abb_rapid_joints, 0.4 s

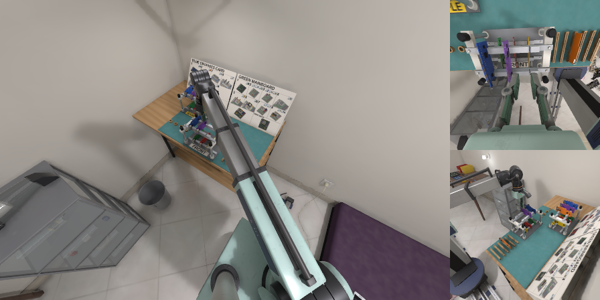R joints -57 101 148 147 0 -101 57, 452 624 253, 1 0 -100, 0 -100 0, 22. Torso joints 647. Base. Camera 15 210 826, 47 32 -82, 56 -83 0
MoveAbsJ [-57.3,100.9,147.7,147.3,-0.2,-100.7,57.1], vmax, fine, tool0;
g_MoveTo 22.0;
Set_torso [647.1];
Set_base [0.0,0.0,0.0];

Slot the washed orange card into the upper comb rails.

MoveAbsJ [-52.5,98.3,104.0,103.6,-0.2,-98.1,52.3], vmax, fine, tool0;
Set_base [0.1,-0.2,0.0];
